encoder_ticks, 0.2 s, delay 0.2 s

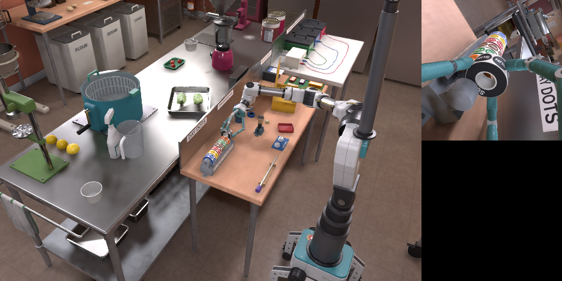R joints 71 44 -63 67 143 -74 -24, 679 -108 121, -2 96 -27, 86 15 48, 53, tips 0 -35 199, 23 13 199, -33 19 199. Torso joints 276. Base. Camera -4 1309 1318, 38 -68 -63, -87 -49 1
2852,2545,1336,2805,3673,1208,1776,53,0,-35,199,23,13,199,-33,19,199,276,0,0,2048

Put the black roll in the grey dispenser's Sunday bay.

2844,2536,1323,2805,3635,1222,1773,38,0,-25,197,11,7,196,-19,10,196,277,0,0,2048
